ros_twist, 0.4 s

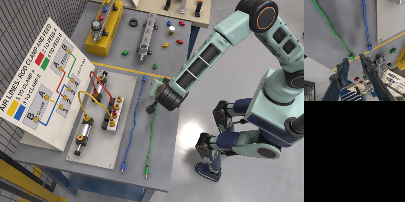R 475 259 78, 34 -55 -76, 94 28 22, 32. Camera 276 804 936, 19 -47 -86, -85 -52 10

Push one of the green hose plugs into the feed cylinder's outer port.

twist: {linear: {x: 0.008, y: -0.056, z: -0.039}, angular: {x: -0.40, y: 0.36, z: 0.20}}
gripper: {position: 0.032}
